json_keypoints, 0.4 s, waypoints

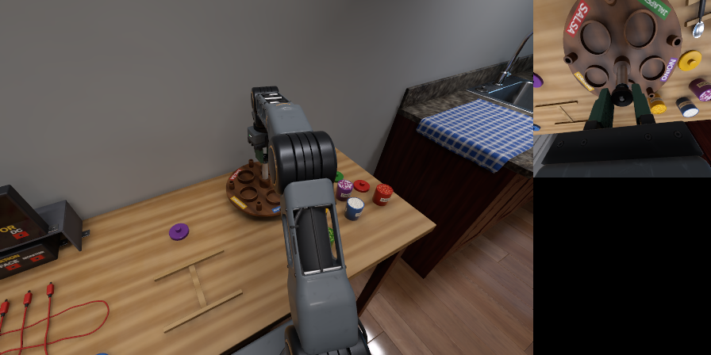R 593 -164 185, 0 1 -100, 2 -100 -1, 31. Base. Camera 15 128 660, 67 -34 -66, -46 -89 0
{"arm": {"points": [593.4, -165.2, 304.6, 592.9, -139.0, 184.8, 594.0, -189.8, 184.5]}, "base": [0.0, 0.0, 0.000]}

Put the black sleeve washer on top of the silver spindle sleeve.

{"arm": {"points": [593.0, -165.6, 290.1, 592.5, -143.8, 170.3, 593.5, -186.0, 170.0]}}
